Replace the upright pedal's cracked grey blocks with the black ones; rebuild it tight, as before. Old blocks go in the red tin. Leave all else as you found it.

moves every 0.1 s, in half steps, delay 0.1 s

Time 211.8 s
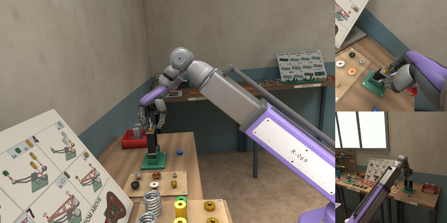C515 R483558416500600500400500506023t515529622i524567623m506566623r492531578l482532571e529524411

Ri500498500m501500500
Rm500501500
Rm500501500
R500498496i500501500
R499498467
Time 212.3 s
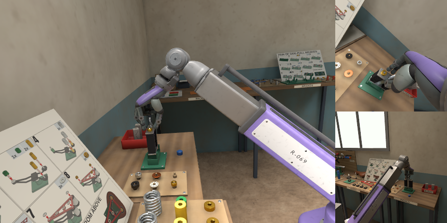C515 R481558415500600500400500506022t515529622i524566623m506566623r492531578l482532571e527524411

R499498436
R514500439
R533500472
R534498528
R519498564
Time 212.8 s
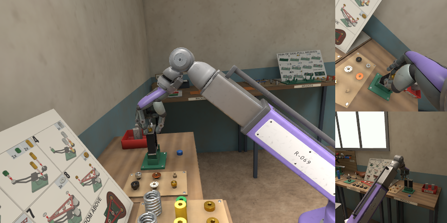C515 R486558407500600500400500506024t515529622i524566623m507569624r492531578l482532571e532524404

R493500566
R472500534m499490498
R471500483i498494499m499491498
R483500439m500497499
R511500441m500501500
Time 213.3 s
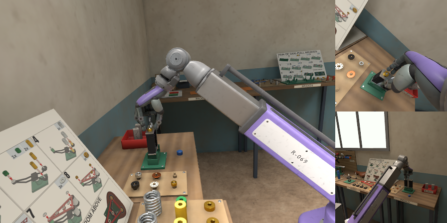C515 R481558409500600500400500506021t515529622i523565623m506564623r492531578l482532571e527524406

R533498472i500501500
R533498526
R519498564
R492500564
R472500534m498489497
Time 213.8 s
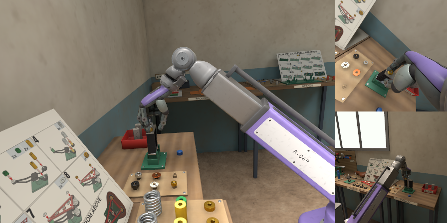C515 R485558414500600500400500505028t515529622i525572624m507572624r492531578l482532571e531524409

R471500481i499493499m499491497
R483500439m500497499
R511500441i500499500m501501501
R534498474
R533498526
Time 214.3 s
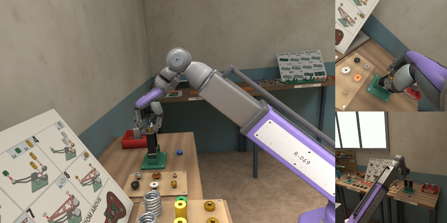C515 R485558407500600500400500506023t515529622i524566623m507567623r492531578l482532571e530524403

R519498564m500501500
R490500565
R471502537m497489497
R471500483i498493499m499496499
R485500438m500499500
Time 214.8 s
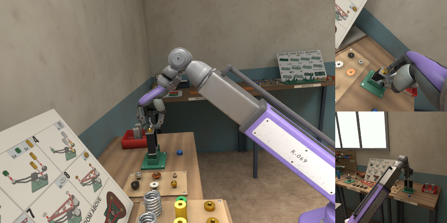C515 R482558414500600500400500506022t515529622i524566623m506565623r492531578l482532571e528524409

R512498438i500499500
R532500471i500501500m500501500
R533498526
R517498565
R491500567
